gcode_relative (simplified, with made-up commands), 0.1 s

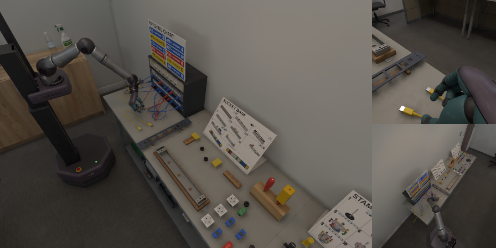R 512 -451 889, 30 -53 -80, -87 -49 0, 13, tips 15 27 124, 15 67 125, 6 43 74, -10 40 66, -22 39 59. Base. Camera 152 -1534 1842, 41 58 -70, 83 -55 2

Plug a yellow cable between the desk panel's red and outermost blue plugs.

G91 G1 X0.7 Y-8.6 Z-10.2 A0.0 B0.0 C0.0 S13.7
